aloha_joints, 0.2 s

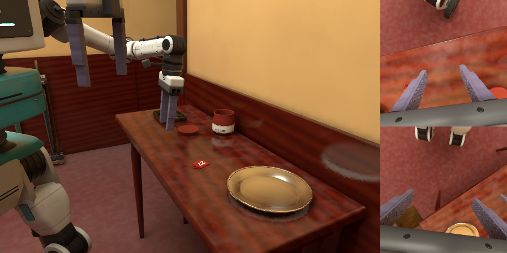R joints 105 2 -80 90 -75 100 -90, 367 65 333, 0 0 -100, 0 100 0, 128. L joints 26 64 -27 108 76 -101 69, 374 372 114, -10 -8 -99, -64 77 0, 71. Torso joints 369. Camera 751 -464 448, -31 88 -36, 94 33 0
[0.459, 1.125, -0.471, 1.887, 1.321, -1.765, 1.211, 0.56, 1.824, 0.030, -1.401, 1.565, -1.316, 1.743, -1.563, 1.00, 0.369]

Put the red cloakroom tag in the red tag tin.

[0.640, 0.959, -0.578, 1.622, 1.299, -1.813, 1.231, 0.50, 1.824, 0.029, -1.401, 1.564, -1.316, 1.743, -1.563, 1.00, 0.369]
